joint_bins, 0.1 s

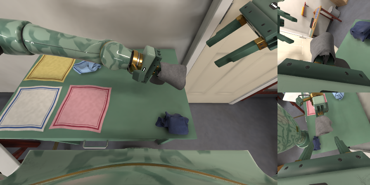R joints 124 72 -94 123 -78 88 -62, 392 -208 1112, 3 57 -82, 100 -4 0, 70. L joints 102 26 -107 115 -65 8 -115, 399 -114 1010, -4 -93 -37, -15 37 -92, 7. Torso joints 283. Base. Head 0 60. Camera 155 0 1301, 50 0 -87, 0 -100 0

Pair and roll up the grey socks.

128 128 128 128 128 128 128 162 126 129 130 128 122 130 118 1 128 128 128 128 128 128
